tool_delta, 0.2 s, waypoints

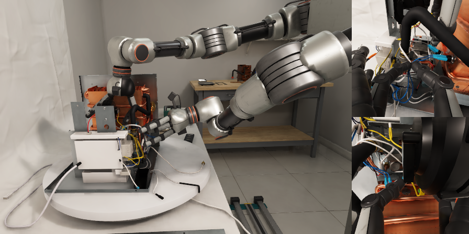R -200 208 781, -14 99 6, -99 -13 -9, 19, tips 0 -19 145, 23 101 130, 0 18 147, -23 103 129. L -108 237 738, -96 24 -13, -13 0 99, 0, tips 0 11 145, 23 -78 145, 0 -4 147, -23 -78 145. Base. Camera 475, -1 26 97, 100 3 0

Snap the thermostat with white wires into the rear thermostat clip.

R499499499500500500499t500500500i500502498m500500500r500500500 L506502498500501500501t500489495i500500500m500515492r500500500 B500500500
